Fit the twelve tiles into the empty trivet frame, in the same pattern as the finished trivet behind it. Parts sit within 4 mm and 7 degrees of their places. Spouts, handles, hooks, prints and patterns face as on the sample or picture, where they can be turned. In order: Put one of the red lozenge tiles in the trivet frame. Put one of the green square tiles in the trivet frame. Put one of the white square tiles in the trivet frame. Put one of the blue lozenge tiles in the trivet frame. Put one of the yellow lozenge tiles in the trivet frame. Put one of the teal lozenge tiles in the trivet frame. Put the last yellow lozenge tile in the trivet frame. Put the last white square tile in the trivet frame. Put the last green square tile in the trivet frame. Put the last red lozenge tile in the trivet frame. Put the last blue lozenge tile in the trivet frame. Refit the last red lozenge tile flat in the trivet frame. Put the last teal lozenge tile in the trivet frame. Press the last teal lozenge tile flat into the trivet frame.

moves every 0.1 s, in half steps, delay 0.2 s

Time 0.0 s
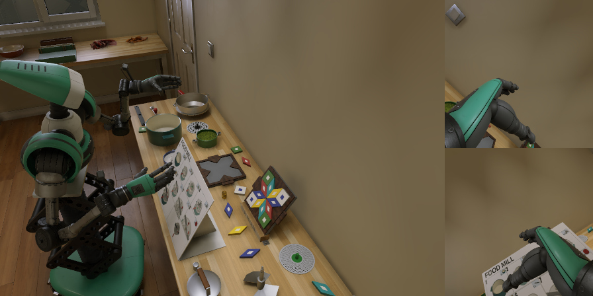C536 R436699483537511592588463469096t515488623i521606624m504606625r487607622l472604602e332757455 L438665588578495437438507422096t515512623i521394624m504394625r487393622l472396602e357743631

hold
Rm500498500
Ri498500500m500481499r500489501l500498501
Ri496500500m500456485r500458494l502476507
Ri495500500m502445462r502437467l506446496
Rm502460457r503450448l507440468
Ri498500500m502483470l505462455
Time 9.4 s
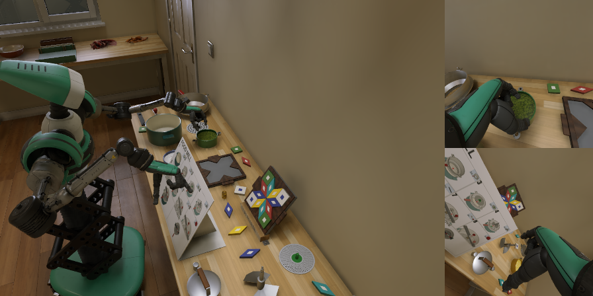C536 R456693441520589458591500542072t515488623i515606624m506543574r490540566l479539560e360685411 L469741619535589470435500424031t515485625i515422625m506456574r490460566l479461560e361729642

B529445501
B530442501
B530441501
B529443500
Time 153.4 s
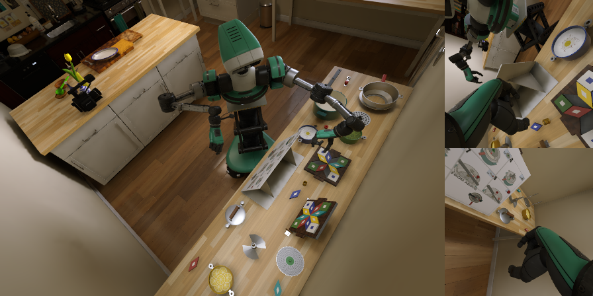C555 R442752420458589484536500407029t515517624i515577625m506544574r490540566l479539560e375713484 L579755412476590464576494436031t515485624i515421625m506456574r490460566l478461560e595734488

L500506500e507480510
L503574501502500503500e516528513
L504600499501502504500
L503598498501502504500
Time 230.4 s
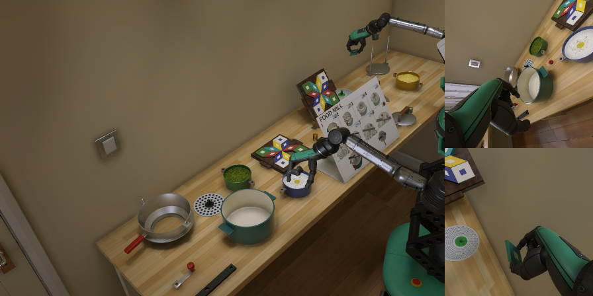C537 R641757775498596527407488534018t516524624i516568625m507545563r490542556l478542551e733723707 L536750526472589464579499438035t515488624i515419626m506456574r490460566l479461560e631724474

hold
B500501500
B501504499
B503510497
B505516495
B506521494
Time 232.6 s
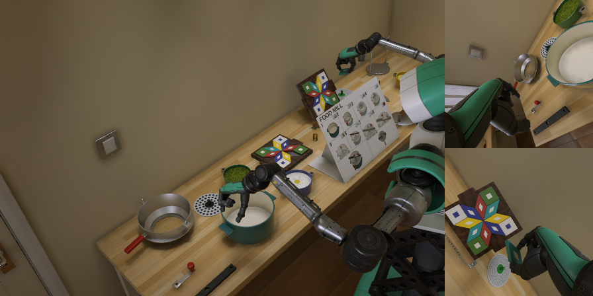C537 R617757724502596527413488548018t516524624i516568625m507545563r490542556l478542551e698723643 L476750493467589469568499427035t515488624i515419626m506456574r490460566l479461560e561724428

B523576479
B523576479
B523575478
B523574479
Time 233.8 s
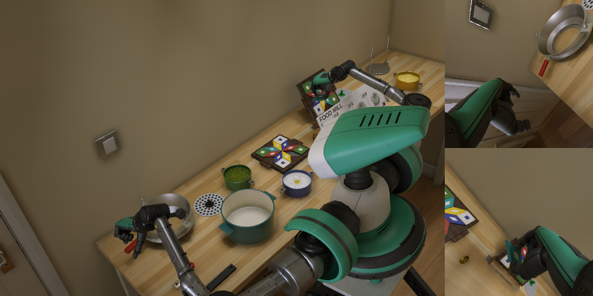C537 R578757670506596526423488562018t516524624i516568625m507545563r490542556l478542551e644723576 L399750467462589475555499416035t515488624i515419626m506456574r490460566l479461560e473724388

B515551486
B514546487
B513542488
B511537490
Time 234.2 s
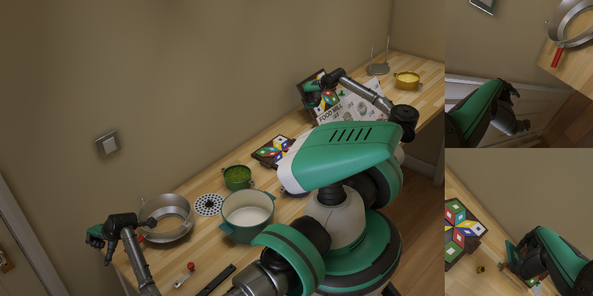C537 R567757657508596526425488565018t516524624i516568625m507545563r490542556l478542551e629723560 L379750462461589477551499414035t515488624i515419626m506456574r490460566l479461560e449724380

B509532491
B508527492
B507522494
B505517496
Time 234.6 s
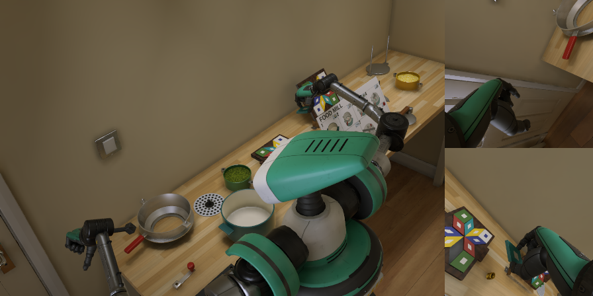C537 R559757649508596526427488568018t516524624i516568625m507545563r490542556l478542551e618723550 L365750460461589478548499412035t515488624i515419626m506456574r490460566l479461560e432724375

B503511497
hold
hold
hold
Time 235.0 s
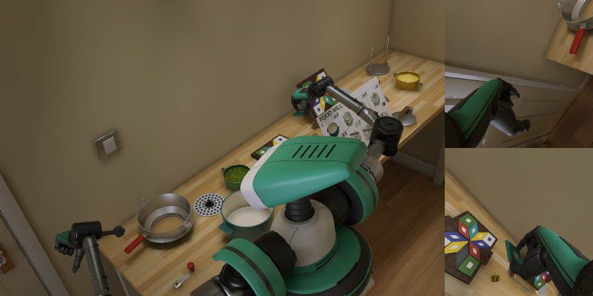C537 R555757645509596526428488569018t516524624i516568625m507545563r490542556l478542551e612723546 L358750459460589478547499412035t515488624i515419626m506456574r490460566l479461560e425724373

hold
hold
hold
hold
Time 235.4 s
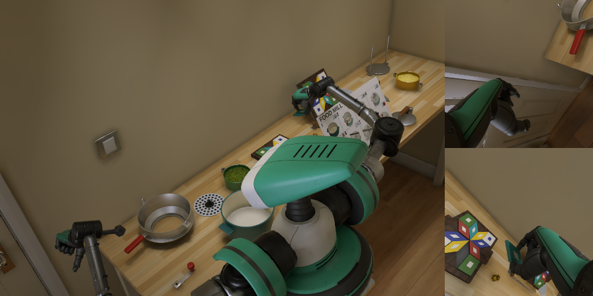C537 R556757645509596525429488569018t516524624i516568625m507545563r490542556l478542551e612723545 L359750459460589478547499412035t515488624i515419626m506456574r490460566l479461560e425724373

hold
hold
R497500497500504500500
R490498493500510500500
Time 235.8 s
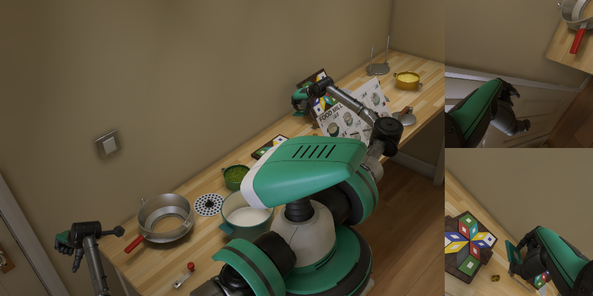C537 R555757645509596525428488569018t516524624i516568625m507545563r490542556l478542551e612723545 L359750459460589478547499412035t515488624i515419626m506456574r490460566l479461560e424724373

R485500487500516500500
R479502484500522500500
R475510479500528500500
R471518478500532500500
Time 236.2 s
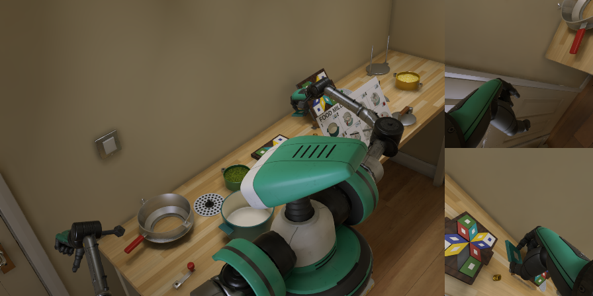C537 R554757643510596525433488573018t516524624i516568625m507545563r490542556l478542551e612723545 L359750459460589478547499412035t515488624i515419626m506456574r490460566l479461560e424724373

R473526479500536500500
R474532481499538499500
R478536482499540499500
R481538485500540500500
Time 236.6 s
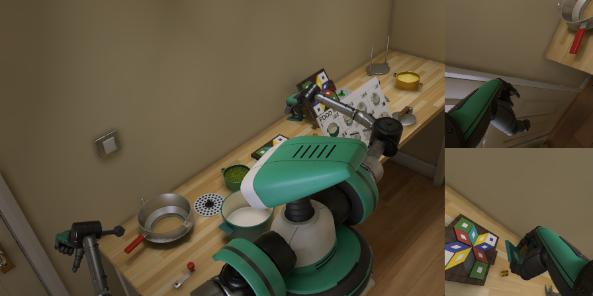C537 R549760639515596522450488586018t516524624i516568625m507545563r490542556l478542551e612724546 L359750459460589478547499412035t515488624i515419626m506456574r490460566l479461560e424724373

R483540488500540500500
R485542489500538500500
R488542492500538500500
R489546494500538500500
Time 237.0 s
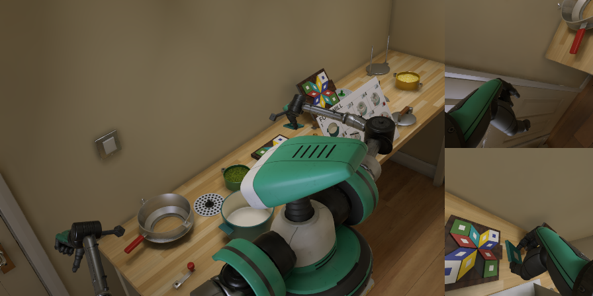C537 R545768636521596517476488596018t516524624i516568625m507545563r490542556l478542551e607724549 L359750459460589478547499412035t515488624i515419626m506456574r490460566l479461560e424724373

R492564494500528500500
R492580494500516500500e475510512
R496586496e483510508
R499576499500502500500
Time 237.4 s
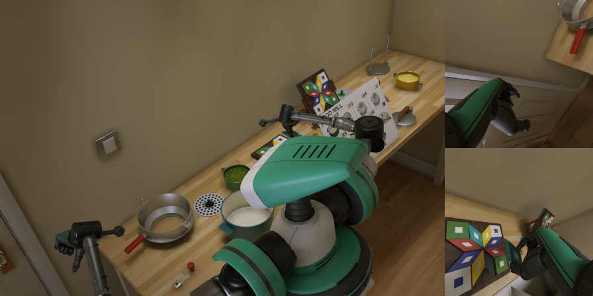C537 R543779634525596511501488599018t516524624i516568625m507545563r490542556l478542551e600726553 L359750459460589478547499412035t515488624i515419626m506456574r490460566l479461560e424724373

R500564497
R501546499
R499524499
hold
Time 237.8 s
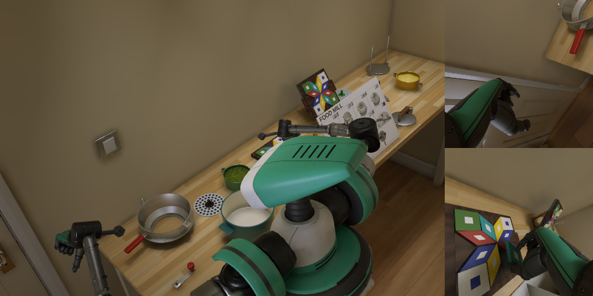C537 R542795633525596510504489599018t516524624i516568625m507545563r490542556l478542551e596728555 L359750459460589478547499412035t515488624i515419626m506456574r490460566l479461560e424724373

hold
hold
Rt501515496i501488497r500501500
R503500500
R504504499
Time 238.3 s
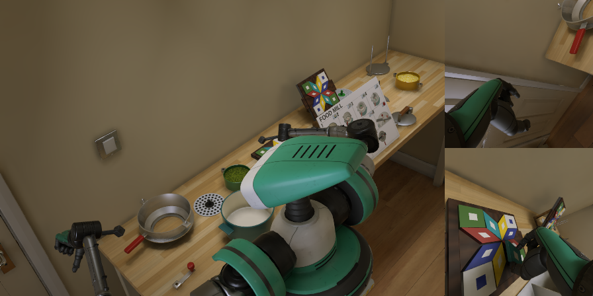C537 R542798633525596510504488599018t516524624i516568625m507545563r490542556l478542551e596729555 L359750459460589478547499412035t515488624i515419626m506456574r490460566l479461560e424724373

R506510500
R504512499
R503512500
R500510500
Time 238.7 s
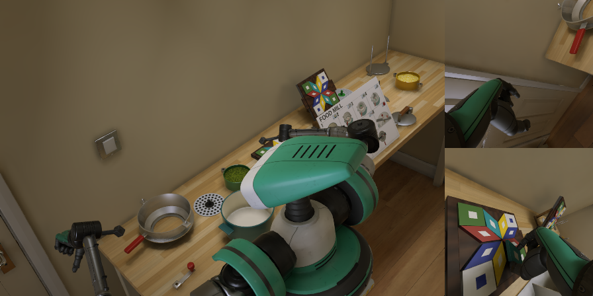C537 R543800633525596510504488599017t516525624i515569625m507545563r490543556l478542551e596729555 L359750459460589478547499412035t515488624i515419626m506456574r490460566l479461560e424724373

R500506500
R499504501
Rt501510498i502490498
R499502501t500504499i500497499
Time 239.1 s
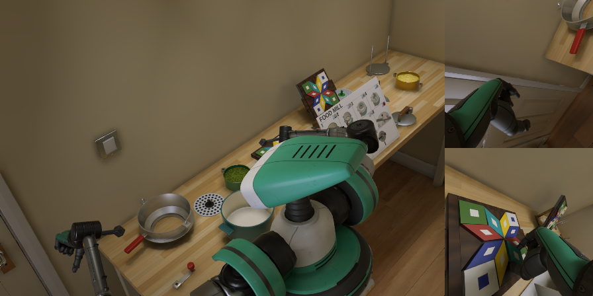C537 R543801633525596510504488599017t515525624i515569625m507545563r490543556l478542551e596730555 L359750459460589478547499412035t515488624i515419626m506456574r490460566l479461560e424724373

Rt500499500i500501500
Rt500499500i500501500
Rt500499500i500502500
Rt500498500i500503500
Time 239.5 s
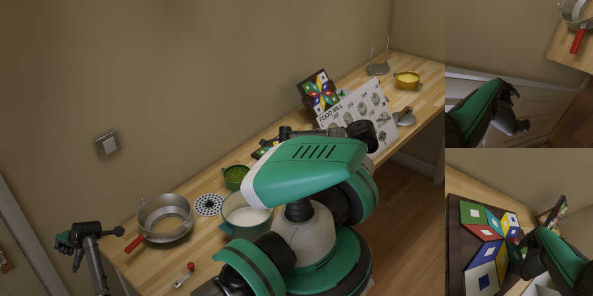C537 R543802634525596510504488599020t515523624i515570625m507545563r490543556l478542551e595730555 L359750459460589478547499412035t515488624i515419626m506456574r490460566l479461560e424724373

Rt500497500i500503500
Rm500500501
Ri500502500m500499505r500498504l500499501
R500492500t500499500m500499506r500499504l501498505
R500482500m500500506r500498507l500498504
R500470500m500500506l501498504
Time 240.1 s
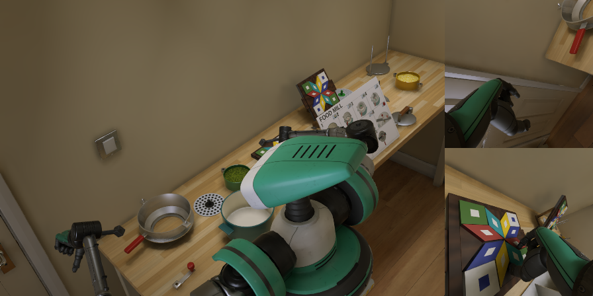C537 R543802634525596510504488599024t515520624i515573625m507545564r490542557l478541551e595730555 L359750459460589478547499412035t515488624i515419626m506456574r490460566l479461560e424724373

R500464500t500496500i500503500m500499505r500499505l500499505
R501460501t500491500i500509500r500500502
R501456501t500486500i500514500m500500502r500500502
R506446503t500488500
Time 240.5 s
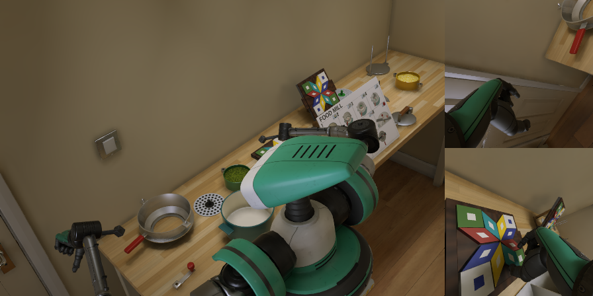C537 R543797634525596510504488599026t515519624i515575625m507544572r490540564l479539557e596729555 L359750459460589478547499412035t515488624i515419626m506456574r490460566l479461560e424724373

R510436507
R515436511l501500500
R517444512
R518458516
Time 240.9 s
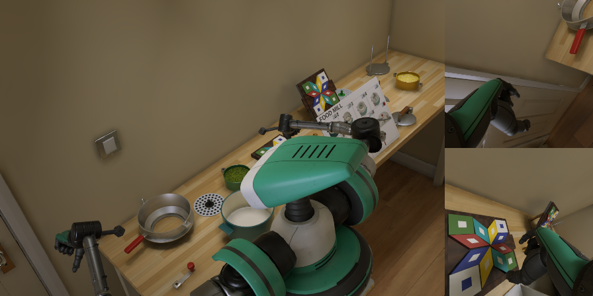C537 R543786635525596510504488599046t515505624i515588625m507544574r490540566l478539559e598727554 L359750459460589478547499412035t515488624i515419626m506456574r490460566l479461560e424724373

R516472515
R511486509
hold
hold
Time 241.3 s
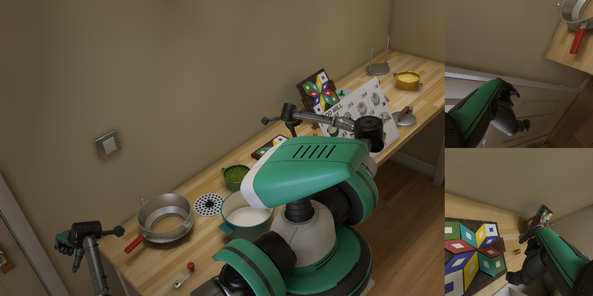C537 R547777637525596510504489599048t515504624i515589625m507544574r490540566l479539559e600726553 L359750459460589478547499412035t515488624i515419626m506456574r490460566l479461560e424724373

hold
Rt500507500i500493500
R500502500t500512500i500487500
R501504501497500497500t500513500i500487500
R501508501497500494500t500511500i500488500
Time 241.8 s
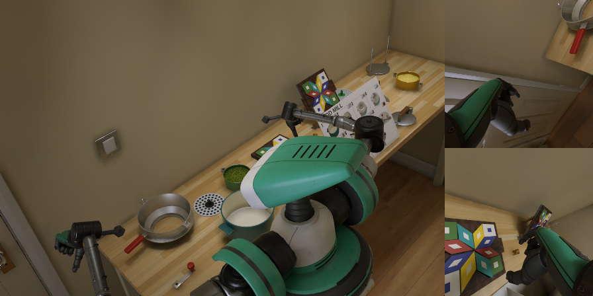C537 R547776638525596510504488599042t515507624i515585625m507544574r490540566l479539559e600725553 L359750459460589478547499412035t515488624i515419626m506456574r490460566l479461560e424724373

R503510503496500493500t500509500i500488500e487494507
R503512503496502493500t500508500i501489500
R503514503495502491500t500509500i501490500
R503522503493500490500t500510500i500495500
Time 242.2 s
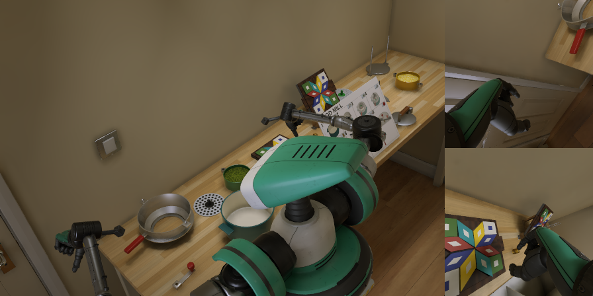C537 R548778638529595508503491600020t515521624i515568625m507544574r490540566l479539559e599725554 L359750459460589478547499412035t515488624i515419626m506456574r490460566l479461560e424724373

R504526504493500490500t501500500i500499500
R503530503496500490500t501504499i501493499m500500499r500500499l500500499
R503534503496502490500t500503500i500499500m499500500r499500500l500501500
R503536503495500491500t500504499i500498499r500500499
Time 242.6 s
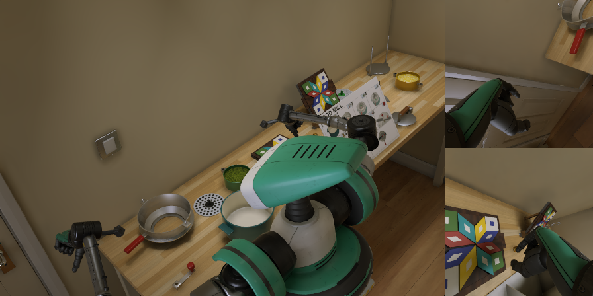C537 R549783639535593504503495600010t515528624i515562625m507544574r490540566l479539559e595725555 L359750459460589478547499412035t515488624i515419626m506456574r490460566l479461560e424724373

R504536504495500491500t500508498i501493498m500500498r500500498l500501499
R503536503495500491500t500499500i500502500m500499500r500500501l500500501
R503532503496500493500t500502500i500499500r500500501l500499500
R501528501497500494500t501506498i501495498m500500498r500501498l500500498
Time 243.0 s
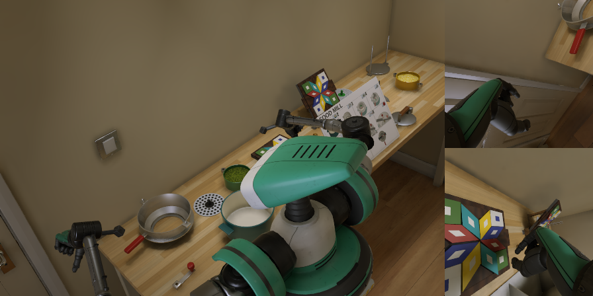C537 R550790639542591500503498600000t516535623i516555624m506544573r490540565l479540559e591727557 L359750459460589478547499412035t515488624i515419626m506456574r490460566l479461560e424724373

R503520500499502496500t501511497i502489497m500500497r500500497l501500497
R500512500t499497502i499506502m500500501r500500501l501500501
R501506501499500499500i498509503m500500502r500500502l500500502
Rt499494502m500500502r500500502l500500502
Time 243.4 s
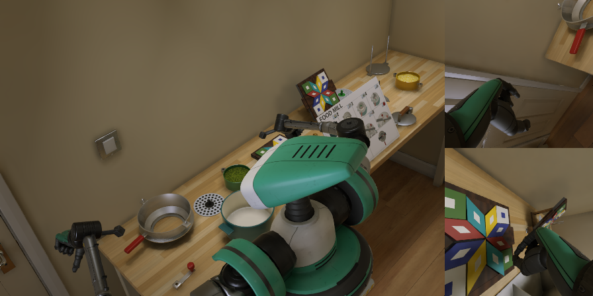C537 R550795640545589498504500600000t516539622i517552623m506543571r490540563l479539557e587729558 L359750459460589478547499412035t515488624i515419626m506456574r490460566l479461560e424724373

Rm500500501
hold
hold
R500510497
R500520497
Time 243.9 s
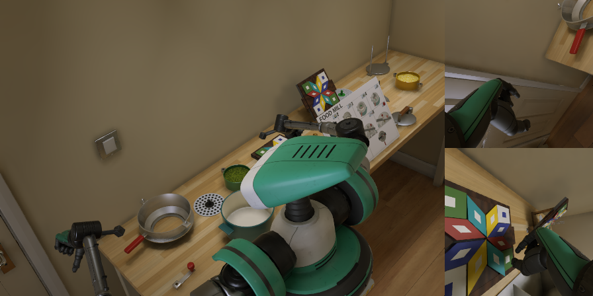C537 R550796640545589498504500600004t515533624i516560626m506543574r490540566l479539559e587730558 L359750459460589478547499412035t515488624i515419626m506456574r490460566l479461560e424724373

R499524499
R500518500
R499512499
R497506497
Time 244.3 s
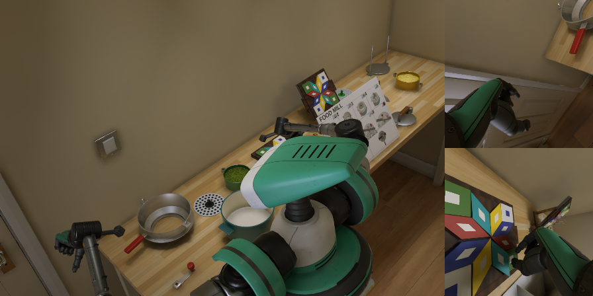C537 R550800639545589498504500600004t515533624i516560626m506543574r490540566l479539559e586731558 L359750459460589478547499412035t515488624i515419626m506456574r490460566l479461560e424724373

R494502497
R494500497
R494500497
R493498498
